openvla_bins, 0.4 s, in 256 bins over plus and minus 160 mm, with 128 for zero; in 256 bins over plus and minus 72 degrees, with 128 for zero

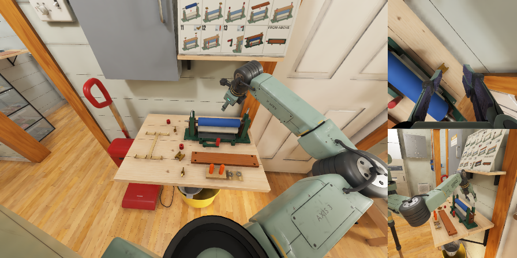R 175 -124 675, -3 24 97, 72 -67 19, 46. Base. Head 21 43. Camera 539, 0 -73 -69

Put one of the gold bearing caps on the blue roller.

127 146 156 118 139 163 97 128 128 128 128 128
